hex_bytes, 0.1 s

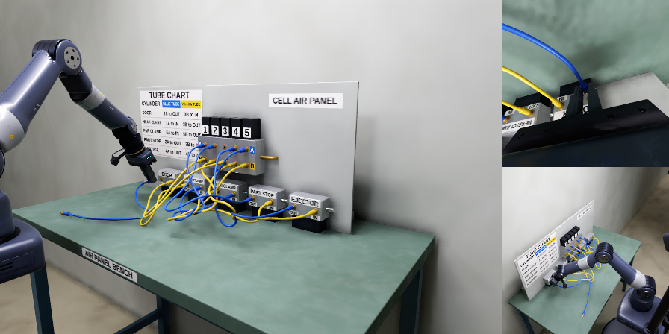R -379 314 1353, 28 89 35, -79 0 62, 12. Base. Camera 390, 0 20 98, 100 1 0

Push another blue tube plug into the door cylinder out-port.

7E97F580C7F57E9803FFD800800800
